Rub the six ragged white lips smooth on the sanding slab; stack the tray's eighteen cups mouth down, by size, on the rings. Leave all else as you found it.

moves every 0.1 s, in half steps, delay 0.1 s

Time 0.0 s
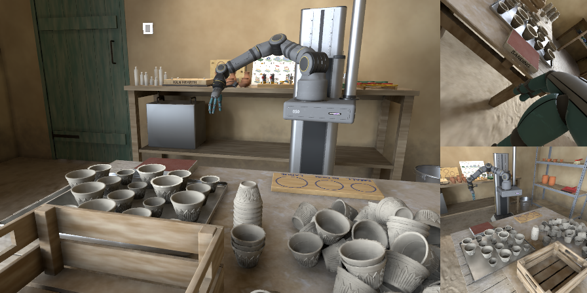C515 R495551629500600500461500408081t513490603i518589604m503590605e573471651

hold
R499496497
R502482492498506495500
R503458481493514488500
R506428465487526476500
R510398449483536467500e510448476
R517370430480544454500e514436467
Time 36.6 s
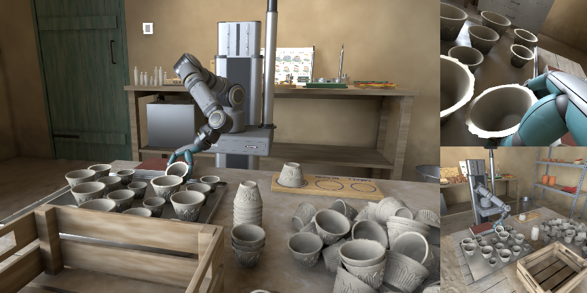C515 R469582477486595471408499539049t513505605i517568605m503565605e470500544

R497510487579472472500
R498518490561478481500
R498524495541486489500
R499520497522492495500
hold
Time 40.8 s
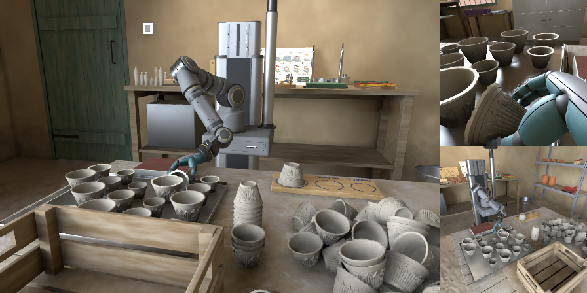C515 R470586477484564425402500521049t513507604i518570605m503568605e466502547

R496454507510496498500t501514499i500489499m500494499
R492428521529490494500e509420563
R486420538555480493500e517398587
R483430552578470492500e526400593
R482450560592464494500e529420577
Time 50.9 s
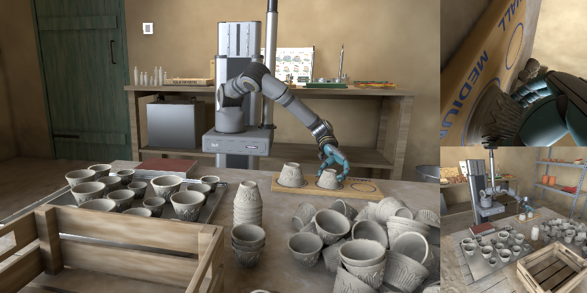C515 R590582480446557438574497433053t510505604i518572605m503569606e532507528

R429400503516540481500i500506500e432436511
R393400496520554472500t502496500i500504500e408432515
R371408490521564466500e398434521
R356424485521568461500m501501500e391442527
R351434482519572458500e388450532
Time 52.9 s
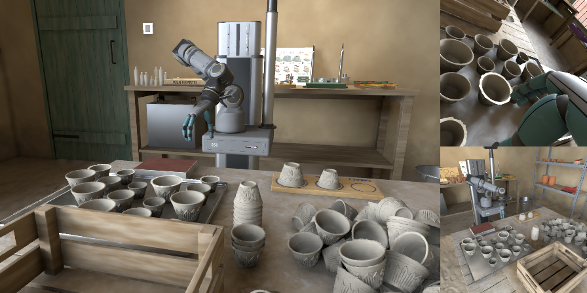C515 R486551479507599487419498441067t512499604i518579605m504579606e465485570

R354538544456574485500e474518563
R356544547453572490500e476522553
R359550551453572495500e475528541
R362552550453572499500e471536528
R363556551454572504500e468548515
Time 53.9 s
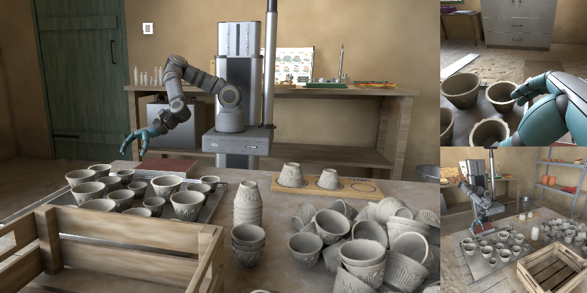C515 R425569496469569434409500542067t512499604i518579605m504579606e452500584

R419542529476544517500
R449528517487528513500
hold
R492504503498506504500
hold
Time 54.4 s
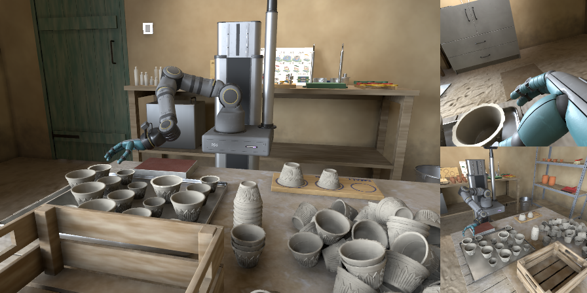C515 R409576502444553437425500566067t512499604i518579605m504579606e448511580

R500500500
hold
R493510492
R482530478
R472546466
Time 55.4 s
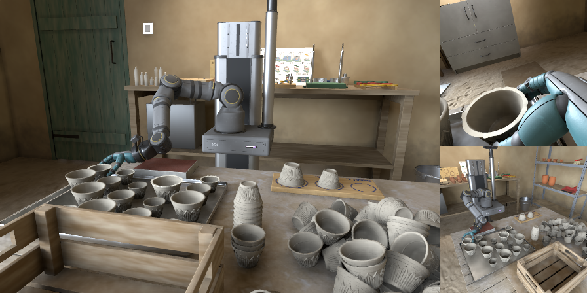C515 R401586494443553437426500567067t512499604i518579605m504579606e448519572

hold
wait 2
Rt500503500i500497500m500498500
Rt500505500i500495500m500495500
Rt500505500i500495500
Rt500505500i500495500m500495500
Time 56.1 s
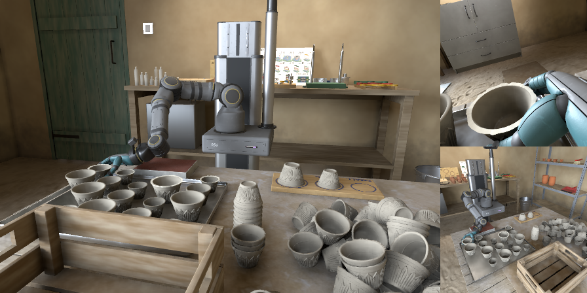C515 R400587492443553437426500567061t513502604i518576605m504576606e448521570

Rt500505500i500495500m500495500
Rt500505500i500495500m500495500
Rt500501500i500499500m500495500
Rt500499500m500495500
Rm500495500
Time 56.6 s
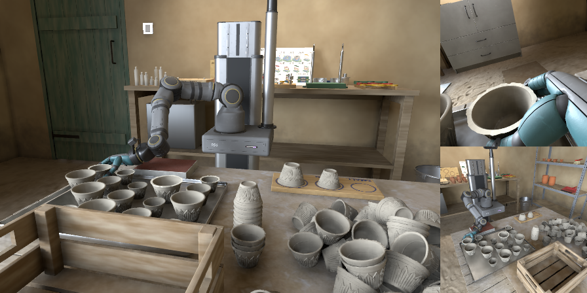C515 R400587492443553437426500567052t513506604i518572605m504568606e448521570

Rt500501500m500499500
Rt500508500i500496500m500499499
Rt501513500i500493500m500498499
R500494500t501516499i500491500m500496499
R507468499502498496500t501514499m500495499e499480515
R518440495508494493500t501514499i500490499m500494499e502460519
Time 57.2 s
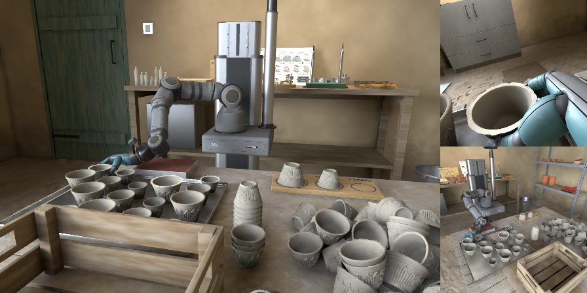C515 R400587492443553437426500567048t512508605i518571605m504568605e448521570

R549418486522482482500e507432526
R582416478537472471500e516416521
R613434471551460465500e521420508
R630458466562454461500e523436489
R639480462568452462500e524458465
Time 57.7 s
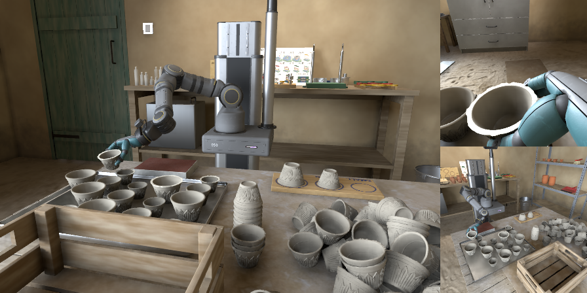C515 R414574489462573443416500555048t512508605i518570605m504567605e450509574

R643496459571452464500e526476444
R646510456573452469500e529494423
R646520456576450473500e535506406
R646530456577452480500e543524390
R641538458577452484500
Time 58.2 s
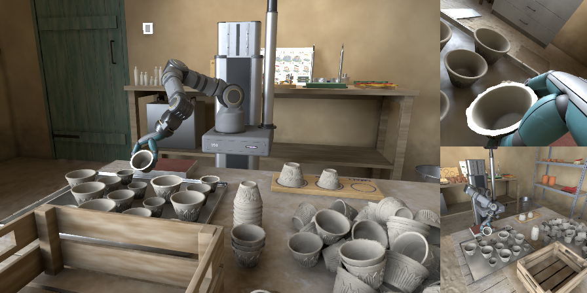C515 R443575482494598480403499524048t512508605i518570605m504567605e455504563

R629544464569458492500
R609546469559464493500
R580542477544472497500
R553538484528482498500
R529526492515490501500
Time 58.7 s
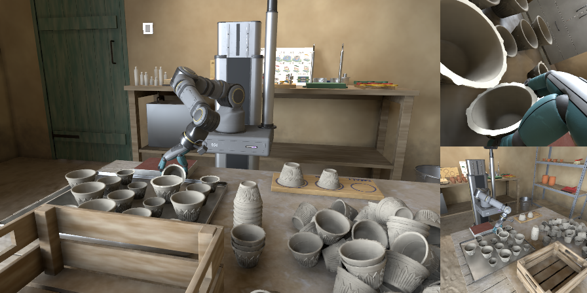C515 R466584477500598522400500498048t513508605i518570605m504567605e467511541

hold
hold
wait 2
Rt501507500i500495500m500497500
Rt501500500i500499500m500499500
Rt500499500i500501500m500501500
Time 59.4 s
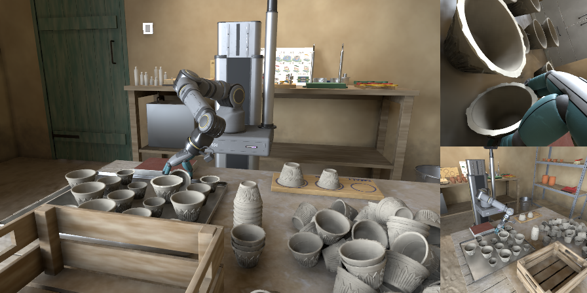C515 R469586477499596526400500495048t513508605i518570605m504567605e470514538

R500498500496500500500t499499500i500502500m500502500
R501498503480500499500t499499500i500502500m500503500
R500496504463500498500t500498500i500503500m500503500
R500496509439500497500t500494500i500507500m500509500e446470569
R499498511421500497500t500495500i500505500e437470587
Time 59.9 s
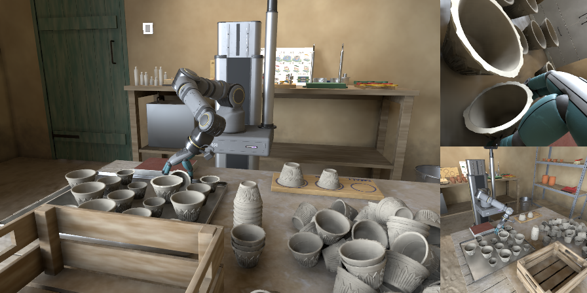C515 R469586477499598518400500495054t512505605i518573605m504570606e468512540

R500500513409500495500e437476596
R503502513402500494500e443488592
R503504513402500494500e450506583
R505506512405500493500e457526568
R506508510417500492500e465538552
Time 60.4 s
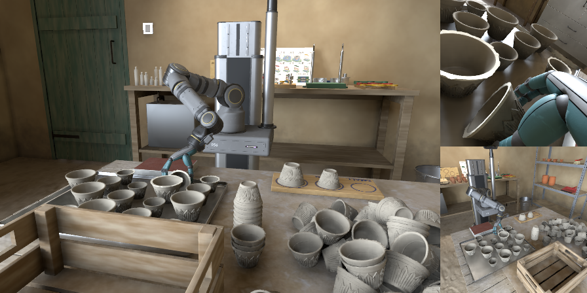C515 R468586477501591460400499495065t512500605i518578605m504578606e456508557

R505508507429498494500e472546538
R504504504453498497500
hold
hold
hold
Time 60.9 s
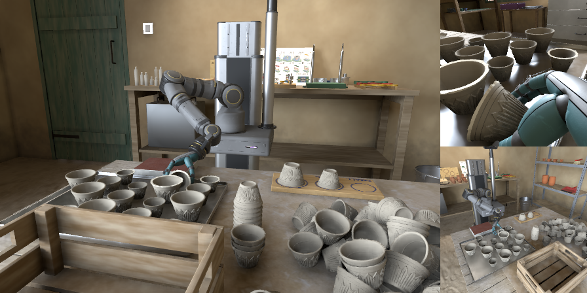C515 R469586477504565424400500495065t512500605i518578605m504578606e451515565

hold
hold
Rt500504500i500495500m500495500
hold
Rt500504500i500495500m500495500
Rt500504500i500495500m500495500
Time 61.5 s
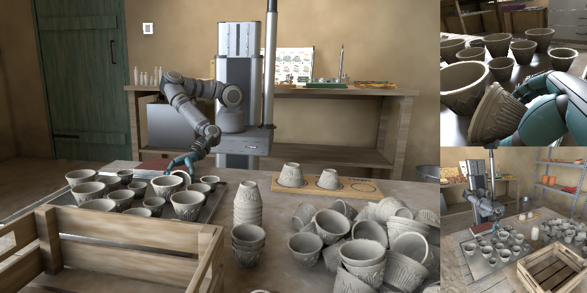C515 R469586477504564423400500495058t513503605i518574605m504574606e451515565

Rt500504500i500495500m500495500
Rt500504500i500495500m500495500
Rt500499500i499500500m500495500
Rm500495500
Rt500502500i500499500m500499500
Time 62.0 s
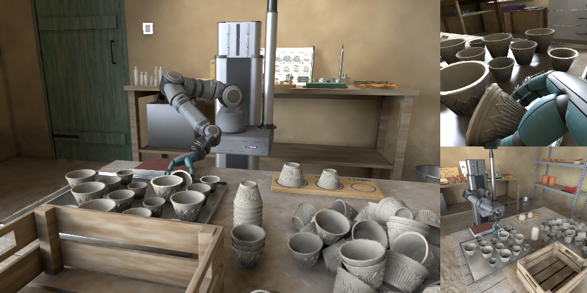C515 R469586477504564424400500495052t512504605i518571605m504567606e451515565

Rt500509500i500495500m500499499
Rt501515500i500492500m500498499
Rt501515499i500491499m500496499
R498486504507498499500t501515499i500490499m500495499
R496464512517496502500t501514499m500494499
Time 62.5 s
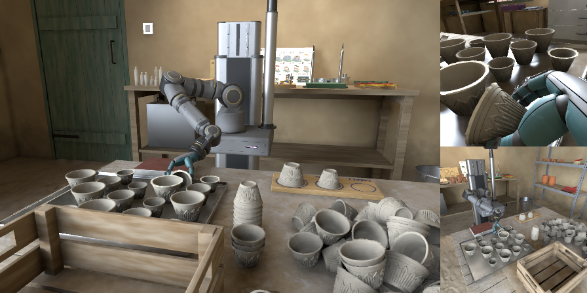C515 R469586477504564424400500495049t513507605i518569605m504567605e451515565

R492442525538488505500
R489430541560478510500m500495499e529384550
R487430554578470514500e544374551
R489436559588464517500e554386540
R491448563592462521500e556408521
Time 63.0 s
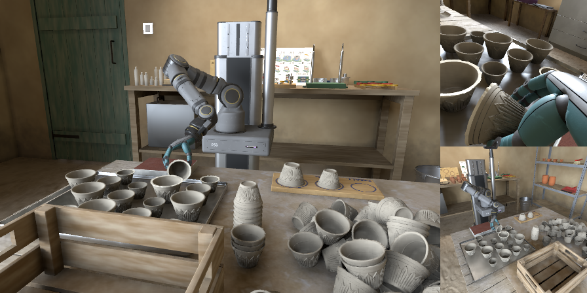C515 R467576485507586450402498483048t513507605i518569605m504566605e454499571

R492460561594460526500e552432499
R494472562593460533500e546452480
R494484562591460538500e539468461
R493496564588460543500e536482449
R492508565585460549500e533492438
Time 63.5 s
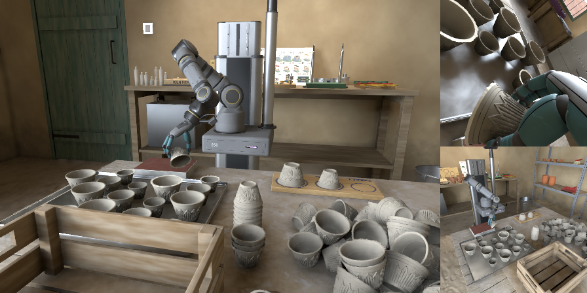C515 R465570499492599511411497455048t513507605i518569605m504566605e464485572

R494520566583462552500e529504427
R494530566577462556500e526518419
R495538560569466554500e523532418
R495544551557470548500e517542421
R497544538542478536500
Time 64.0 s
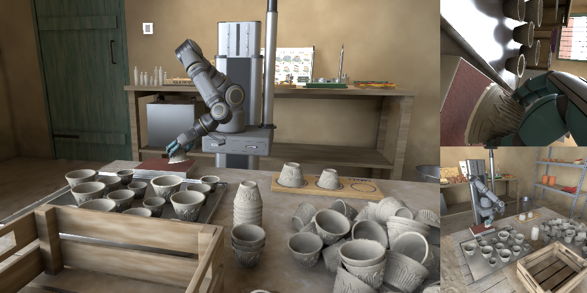C515 R463574514451571551426498432048t513507605i518569605m504566605e470486558

R497542523526484524500
R498532513
hold
R501508503
R499506502500500500500
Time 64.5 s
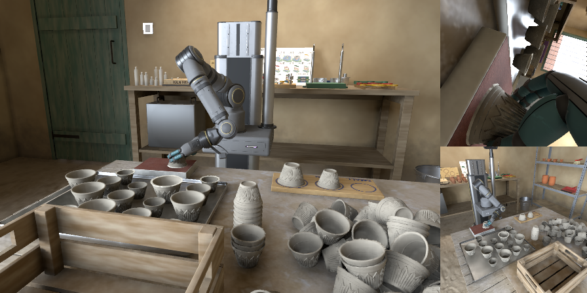C515 R462580518437555555433498426049t512507605i517569605m503566605e472493548

hold
hold
R488504519
R473502536
R446502547
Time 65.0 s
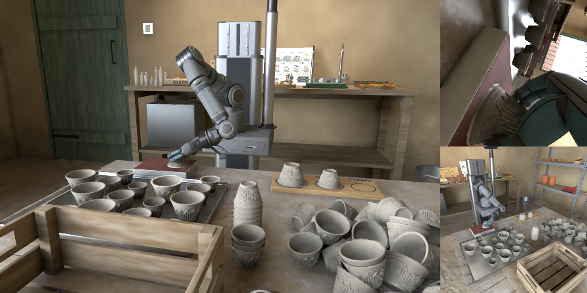C515 R461580519436554555433498425049t512507605i517569605m503566605e472493548

R423504542e477478551
R408504524e476484548
R408504501e479494539
R428504478e485504517
R458504459e492512498
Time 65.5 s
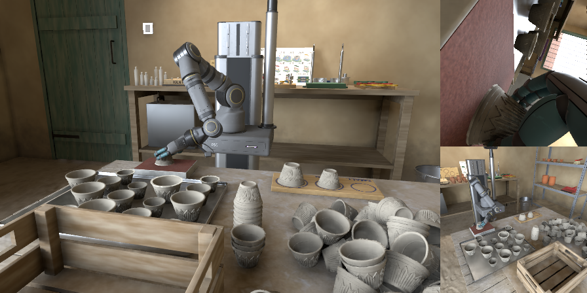C515 R447580524437554555433498426049t512506605i517568605m503566605e468489556

R501504449e500518478
R540504446e507522463
R572504458e515522456
R592504476e519518458
R589504501
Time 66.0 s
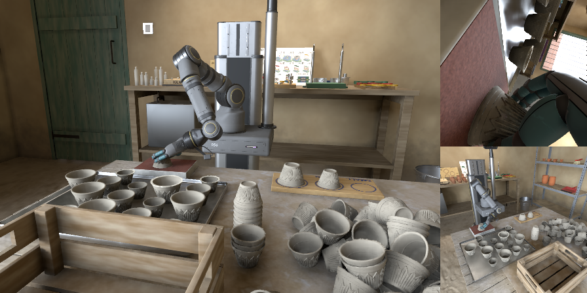C515 R450580515437554556433498426049t511506605i517568605m503566605e469492553

R573502523
R538504541
R501504552
R459504551
R427504544e478480549
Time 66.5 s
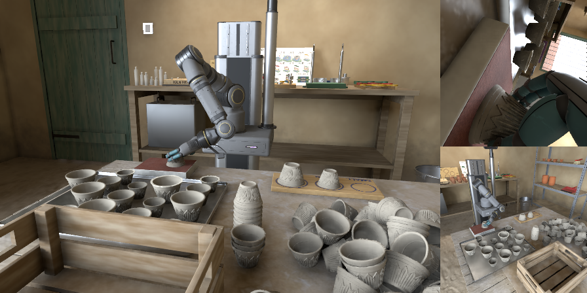C515 R460580520436554555434498425049t512507605i517570605m503567605e471492549

R410504525e476484548
R410504502e479494539
R428504478e485502517
R458504459e492512498
R501504449t503515499i500492500m500497500e500518478
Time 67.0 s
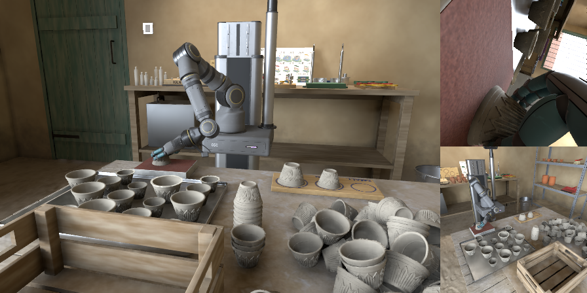C515 R445580523437554556433498426049t511505605i517568605m503565605e468489557

R539504448e507522463
R572504458e515522456
R590504475e519518456
R589504500e519512467
R575504519
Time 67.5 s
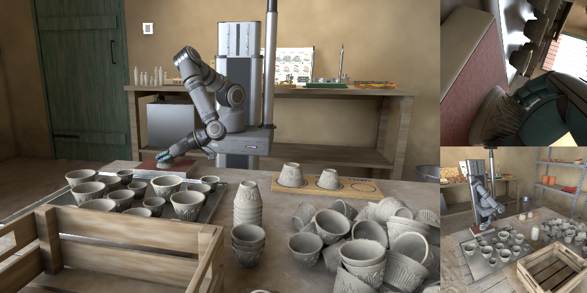C515 R454580515437554556433498426049t511507604i517570606m503567606e469493551

R549504522
hold
hold
hold
hold
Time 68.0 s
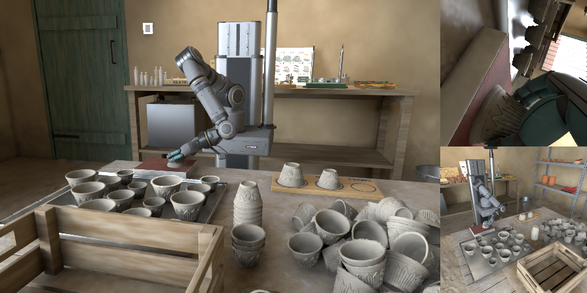C515 R461580518437554555433498426049t512508604i517570606m503567606e471493548

R521486493501494498500
R544468479501488498500i500489498m501494498
R581454458499474497500
R612452439498464499500e562470473
R638458428498454499500
R651464420500450500500t500514499i500491500m500497500
